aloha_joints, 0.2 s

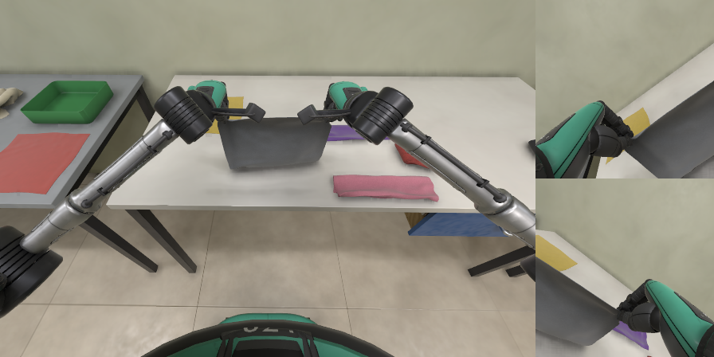R joints 39 44 -43 122 10 -72 55, 547 -147 1026, 42 0 -91, 91 1 42, 0, tips 17 47 124, 23 54 127, 6 47 126, -12 46 122, -28 49 109. L joints 39 34 -43 120 3 -78 53, 548 107 1029, 42 0 -91, -91 -1 -42, 0, tips 15 -41 125, 22 -50 126, 5 -47 126, -12 -47 122, -27 -49 109. Torso joints 310. Base. Head 0 49. Camera 104 0 1359, 61 0 -79, 0 -100 0
[0.677, 0.594, -0.758, 2.087, 0.048, -1.356, 0.924, 0.00, 0.015, -0.041, 0.125, 0.022, -0.050, 0.126, 0.005, -0.047, 0.126, -0.012, -0.047, 0.122, -0.027, -0.049, 0.109, 0.679, 0.767, -0.747, 2.123, 0.168, -1.264, 0.952, 0.00, 0.017, 0.047, 0.124, 0.023, 0.054, 0.127, 0.006, 0.047, 0.126, -0.012, 0.046, 0.122, -0.028, 0.049, 0.109, 0.310, 0.000, 0.000, 0.000, 0.001, 0.850]

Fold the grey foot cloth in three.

[0.683, 0.596, -0.749, 2.118, 0.061, -1.390, 0.916, 0.00, 0.020, -0.080, 0.102, 0.018, -0.026, 0.113, 0.005, -0.036, 0.119, -0.012, -0.048, 0.122, -0.027, -0.049, 0.109, 0.684, 0.778, -0.732, 2.156, 0.187, -1.295, 0.946, 0.00, 0.021, 0.083, 0.102, 0.018, 0.026, 0.113, 0.005, 0.036, 0.119, -0.012, 0.046, 0.122, -0.028, 0.049, 0.109, 0.310, 0.000, 0.000, 0.000, 0.001, 0.850]
